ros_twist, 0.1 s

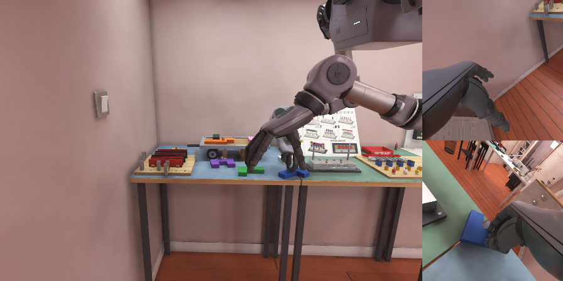R 156 -230 22, 0 0 -100, -36 93 0, 15, tips 15 31 125, 22 61 126, 5 62 126, -11 40 66, -27 38 59. L 340 301 222, -1 9 -100, -100 4 2, 96, tips 15 12 123, 26 -105 124, 5 -106 125, -16 -106 122, -40 -102 103. Base. Camera 463 843 415, 5 -97 -24, -100 -5 0

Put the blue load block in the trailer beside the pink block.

right_twist: {linear: {x: 0.000, y: 0.000, z: 0.000}, angular: {x: 0.00, y: 0.00, z: 0.00}}
right_gripper: {position: 0.006}
right_thumb: {thumb_x: 0.000, thumb_y: 0.020, thumb_z: 0.000}
right_index: {index_x: -0.002, index_y: -0.026, index_z: 0.000}
right_middle: {middle_x: 0.000, middle_y: -0.031, middle_z: 0.000}
right_ring: {ring_x: 0.000, ring_y: 0.000, ring_z: 0.000}
right_little: {little_x: 0.000, little_y: 0.000, little_z: 0.000}
left_twist: {linear: {x: 0.000, y: 0.000, z: 0.000}, angular: {x: 0.00, y: 0.00, z: 0.00}}
left_gripper: {position: 0.096}
left_thumb: {thumb_x: 0.000, thumb_y: 0.000, thumb_z: 0.000}
left_index: {index_x: 0.000, index_y: 0.000, index_z: 0.000}
left_middle: {middle_x: 0.000, middle_y: 0.000, middle_z: 0.000}
left_ring: {ring_x: 0.000, ring_y: 0.000, ring_z: 0.000}
left_little: {little_x: 0.000, little_y: 0.000, little_z: 0.000}
cmd_vel: {linear: {x: 0.000, y: 0.000}, angular: {z: 0.00}}
